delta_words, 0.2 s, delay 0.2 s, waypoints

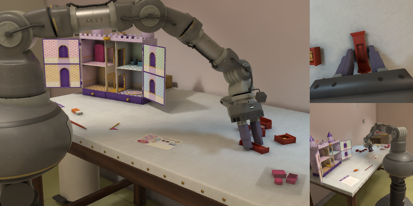R 305 407 1072, 21 93 -32, -84 0 -54, 37. Camera 1165, 0 26 97, 100 -1 0

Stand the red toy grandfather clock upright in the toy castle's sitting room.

R left 3 up 14 away 3 tipaway 0 close 15
